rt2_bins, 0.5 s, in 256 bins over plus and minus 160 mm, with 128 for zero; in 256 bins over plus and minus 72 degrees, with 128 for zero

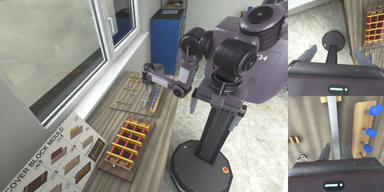R -47 -572 60, 0 0 -100, -34 94 0, 34. L 375 -24 479, 0 0 -100, 0 -100 0, 110. Base. Camera 735 6 854, -58 -47 -66, -60 80 -5

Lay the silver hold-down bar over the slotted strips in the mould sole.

0 123 126 124 128 128 128 177 128 128 128 128 128 128 0 128 128 128
